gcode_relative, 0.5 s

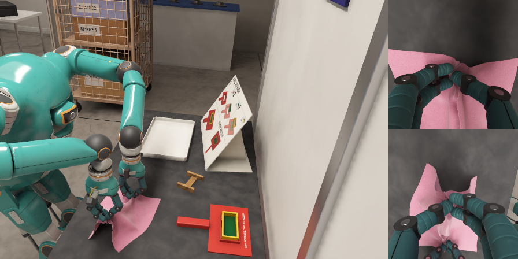R 409 -338 88, 0 1 -100, -100 0 0, 0, tips 0 -9 144, 12 3 145, -12 3 145. L 441 -163 18, 0 0 -100, 98 -17 0, 0, tips 0 6 142, 12 -8 144, -12 -7 145. Base. Camera 688 -982 773, -5 87 -50, 99 10 6

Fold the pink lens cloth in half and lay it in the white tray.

T2 G91 G1 X-3.9 Y8.0 Z34.3 A0.2 B0.3 C3.7 S0.0
T2 M100 (thumb) 0.0 -1.5 0.4
T2 M100 (index) 0.0 2.0 -0.5
T2 M100 (middle) 0.0 0.9 0.2
